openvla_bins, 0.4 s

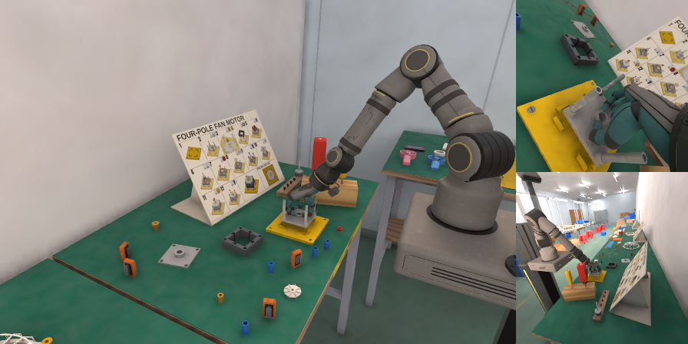R 125 137 1048, 0 93 37, -98 -8 20, 9, tips 14 24 91, 16 55 91, 5 38 52. Base. Camera 577, 1 -92 -40

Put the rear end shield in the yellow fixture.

128 131 129 127 128 127 0 128 128 128 128 128 128 128 128 128 128 128 128
